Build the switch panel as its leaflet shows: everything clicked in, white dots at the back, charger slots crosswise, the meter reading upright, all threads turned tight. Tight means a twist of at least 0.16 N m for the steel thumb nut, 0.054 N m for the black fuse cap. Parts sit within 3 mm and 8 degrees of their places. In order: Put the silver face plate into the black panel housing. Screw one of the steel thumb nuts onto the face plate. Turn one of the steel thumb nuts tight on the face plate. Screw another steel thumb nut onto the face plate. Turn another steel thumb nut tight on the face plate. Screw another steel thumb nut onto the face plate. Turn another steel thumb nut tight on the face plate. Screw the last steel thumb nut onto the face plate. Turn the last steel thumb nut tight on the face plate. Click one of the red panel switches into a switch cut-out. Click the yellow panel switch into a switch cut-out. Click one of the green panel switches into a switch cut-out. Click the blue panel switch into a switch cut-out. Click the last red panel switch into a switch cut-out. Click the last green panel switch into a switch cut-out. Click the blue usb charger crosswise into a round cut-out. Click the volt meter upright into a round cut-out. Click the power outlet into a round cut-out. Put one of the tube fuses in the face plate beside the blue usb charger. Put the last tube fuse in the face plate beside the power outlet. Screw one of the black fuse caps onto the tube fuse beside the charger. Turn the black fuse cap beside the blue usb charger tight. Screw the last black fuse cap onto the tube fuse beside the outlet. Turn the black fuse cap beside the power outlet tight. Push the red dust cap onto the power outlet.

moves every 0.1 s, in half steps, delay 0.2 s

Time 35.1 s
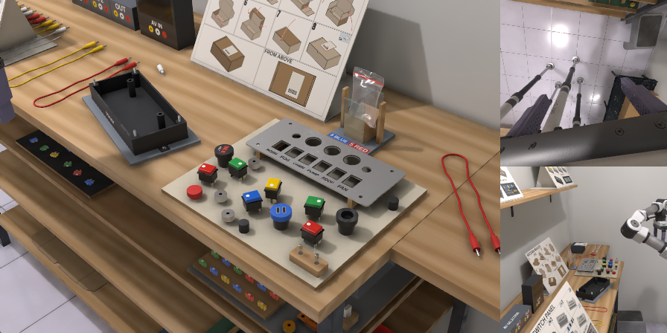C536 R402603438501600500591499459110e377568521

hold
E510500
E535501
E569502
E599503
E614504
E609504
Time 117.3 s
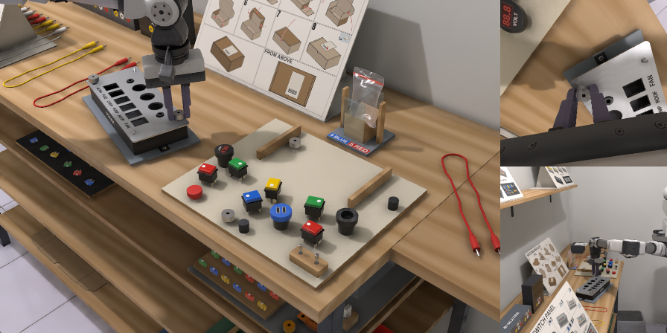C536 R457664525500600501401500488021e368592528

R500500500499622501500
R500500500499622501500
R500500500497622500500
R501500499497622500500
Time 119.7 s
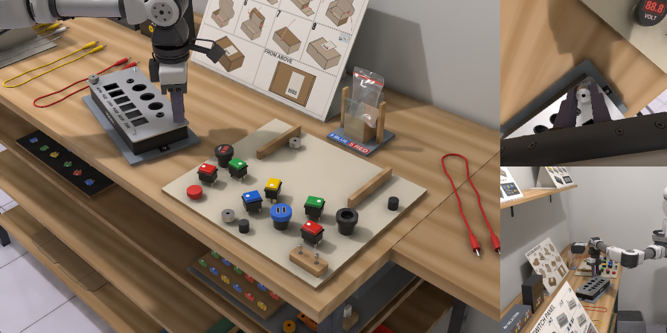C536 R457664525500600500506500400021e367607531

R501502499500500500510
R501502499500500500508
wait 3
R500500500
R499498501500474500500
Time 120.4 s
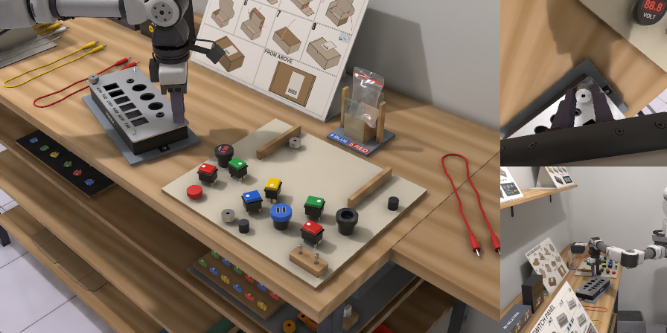C536 R457664525500600501505501400031e368607531

R499500501500428500500
R500500500500392500500
R500500500500378500500e500498500
R500500500501376499500
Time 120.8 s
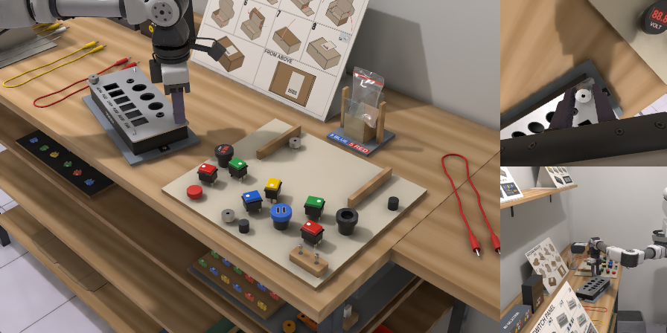C536 R457664525500600500526500403029e367606530

R500500500503376500500
R500500500501376501500
R500500500500376500500
R500500500500376500500e499492499
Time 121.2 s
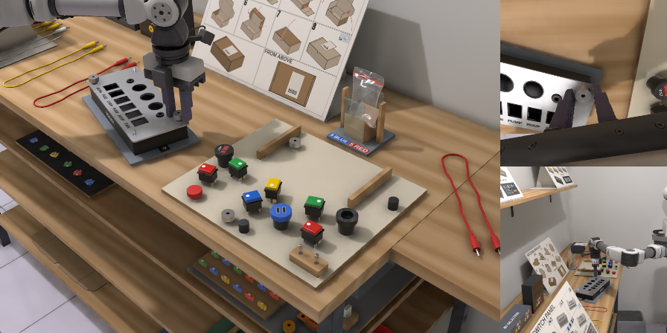C536 R457664525500600500590500456029e367605530

R500500500503378500500
R500500500503378500500
R500500500501376499500e499490499
R500500500500376500500
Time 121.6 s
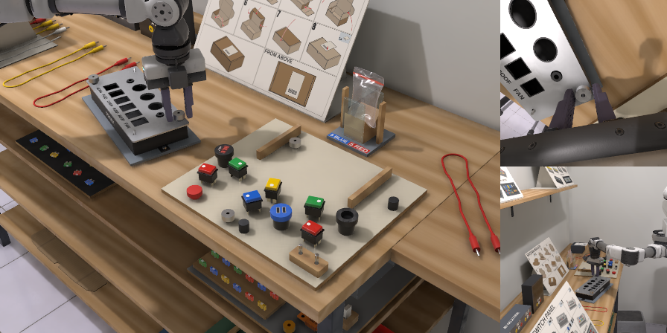C536 R457664525500600500592500539029e367603530

R500500500500376500500
R500500500501376501500e503492500
R500500500503376500500
R500500500503378500500
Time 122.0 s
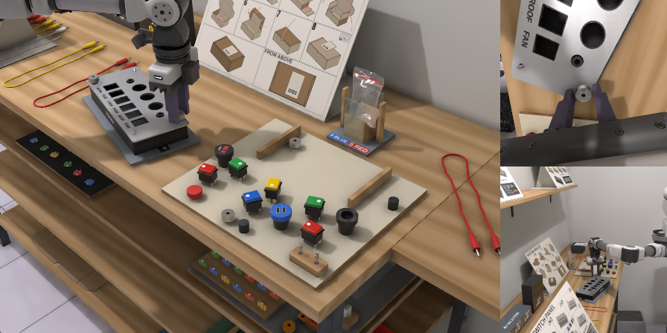C536 R457664525500600500531500595029e368600530

R500500500501378499500
R500498500501376499500
R500498500501376499500
R500500500501376501500
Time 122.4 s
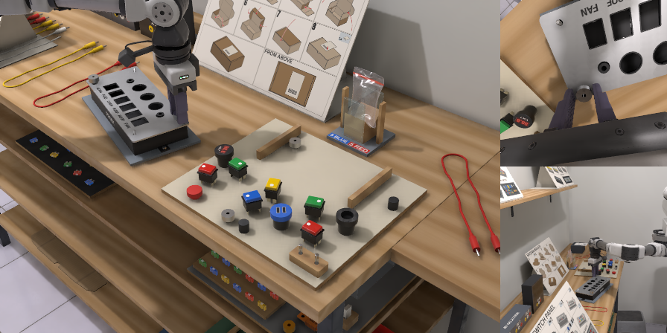C536 R457664525500600500449500586029e368598530

R499500501501376501500
R500500500500402500500
R500500500500448500500
hold
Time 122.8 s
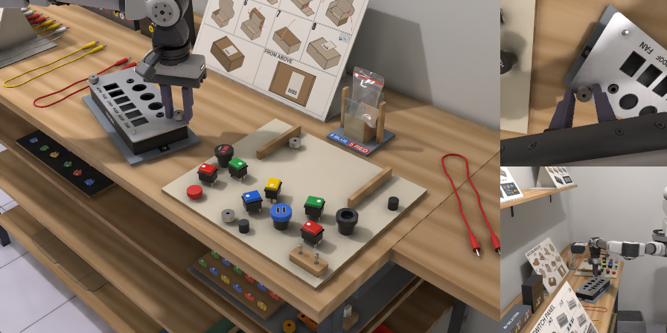C536 R457664525500600500401500517029e368594529

hold
hold
R500500500500500500472
hold
hold
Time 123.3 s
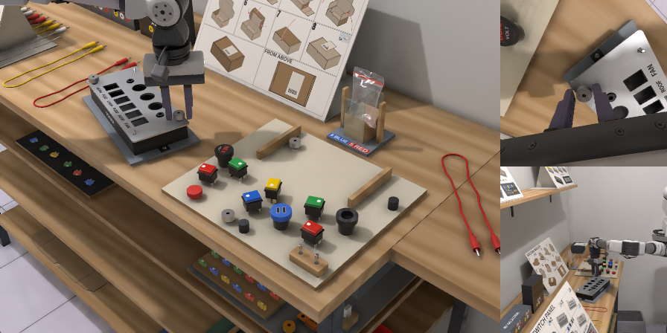C536 R457664525500600500400500494029e368592529

hold
hold
hold
hold
hold
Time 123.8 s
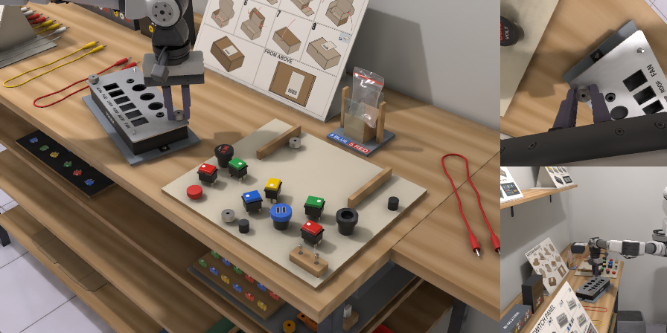C536 R457664525500600500400500494021e368592529

R500500500500526500500e499512501
R500500500500570500500
R500500500499606499500
R500500500499620499500
R501500499499622499500
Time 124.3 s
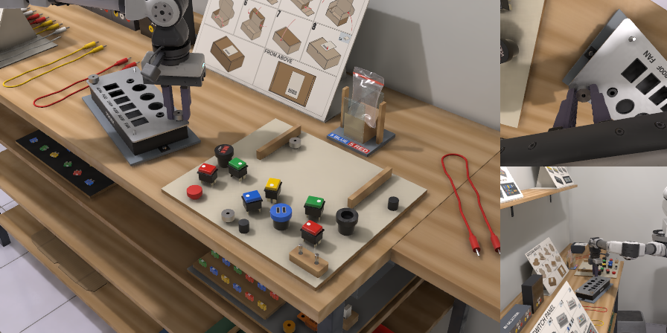C536 R457664525500600500403500524021e368594529

R501500499497622500500
R501500499497622500500
R501500499497620500500
R501500499497620500500
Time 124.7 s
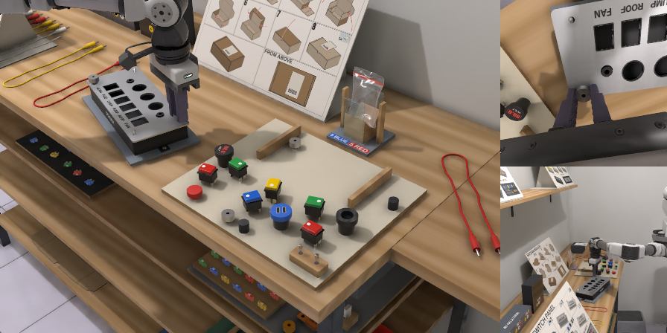C536 R457664525500600500454500589021e367597530

R501500499497622500500
R501500499497622500500
R501500499497622500500
R501500499497622500500
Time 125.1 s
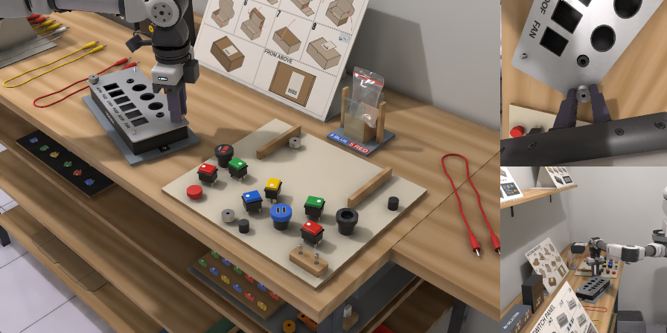C536 R457664525500600501535499594021e367600530

R501500499497622500500
R501500499497622500500
R501500499497622500500
R501500499497624500500
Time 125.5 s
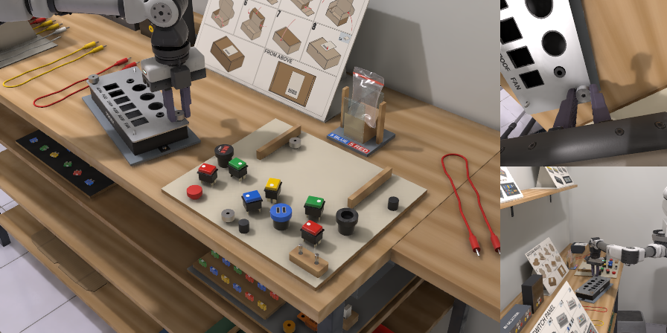C536 R457664525500600501593499537021e367602530

R501500499497624500500
R500500500499624501500
R501500501500624500500
R503500500500600500500
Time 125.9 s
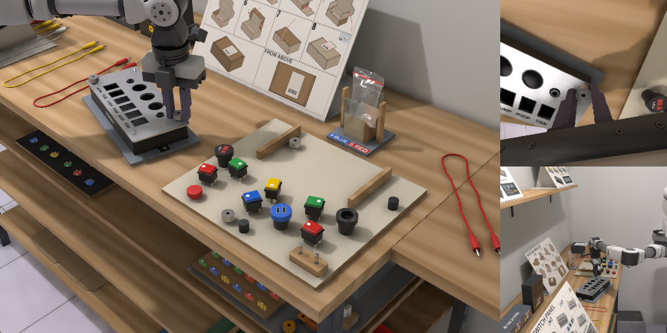C536 R457664525500600500590500456023e367605530

R501500499499554499500e500510500
hold
hold
hold
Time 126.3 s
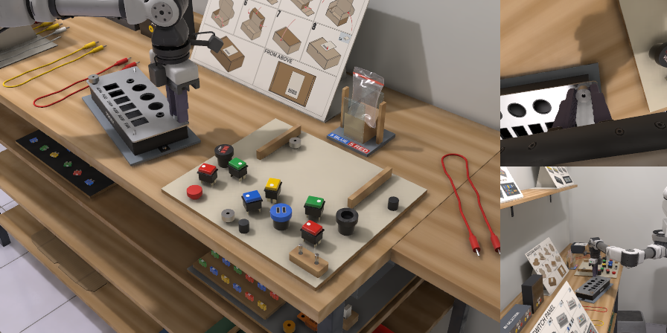C536 R457664525500600500553500415022e367606530

R501500499500502500512
hold
hold
hold
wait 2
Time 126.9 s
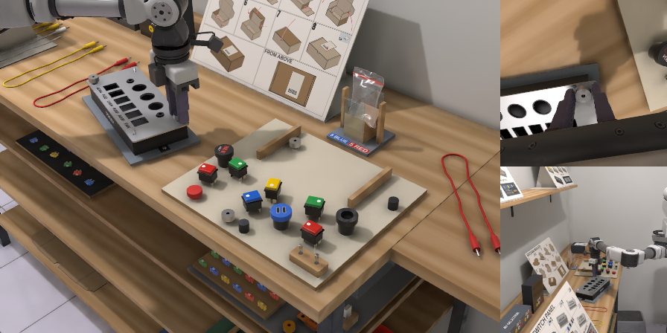C536 R457664525500600500553500415033e367606530

R500498500
R501482496
R505466486500494500500
R514464461500466500500
R524472435501434501500
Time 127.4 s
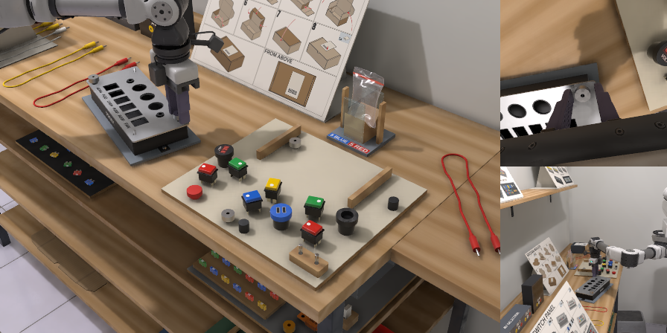C536 R457663525500600500553500415033e367606530

R533484416501410501500
R534494412500400500500e557478506
R533500411500394500500e557482506
R532504415500392500500
